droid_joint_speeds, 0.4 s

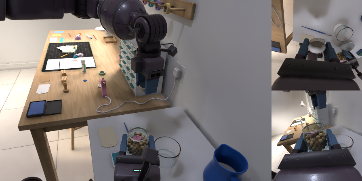R joints 6 8 -12 107 -83 55 -76, 493 -38 150, 31 94 13, 95 -31 -1, 54. L joints 76 52 -70 106 -98 87 79, 569 126 216, 1 0 -100, 17 -99 0, 46. Torso joints 254. Camera 376 -355 507, 27 81 -52, 96 -29 5

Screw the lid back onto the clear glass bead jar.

[0.00, 0.00, 0.00, 0.00, 0.00, 0.00, 0.00, 0.52, 0.16, -0.36, 0.03, 0.10, 0.02, 0.16, 0.93, 0.62, 0.000]
